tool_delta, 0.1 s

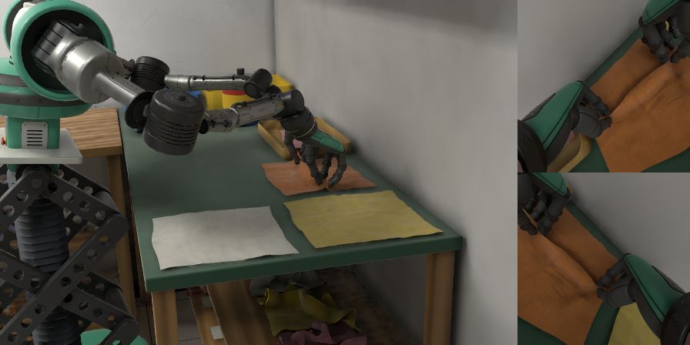R 128 510 1493, -2 100 3, 90 0 44, 4, tips 15 37 123, 21 49 125, 4 63 125, -12 52 122, -28 54 109. L 92 511 1655, 0 100 -5, -100 0 -1, 0, tips 15 -34 123, 21 -48 125, 4 -51 124, -12 -47 122, -28 -49 109. Base. Camera 533, -1 31 95, 100 4 0

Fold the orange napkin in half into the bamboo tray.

R500500494500500500496t501508498i499494498m500499500r500500500l500499500 L500500494500500500499t501494498i499506498m500500500r500499500l500499500 B500500500
